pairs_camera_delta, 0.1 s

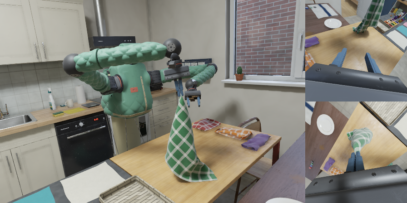R 128 -36 887, 20 97 11, -98 20 3, 2. L 278 24 1296, -5 71 -70, -99 5 12, 56. Base. Camera 707, -8 -97 -23

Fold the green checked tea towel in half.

R: position x=+8 y=-36 z=+8 rotation rx=+0.8 ry=+8.7 rz=-0.1 grip=-2 | base forward=+0 left=+0 turn_left=+0.0
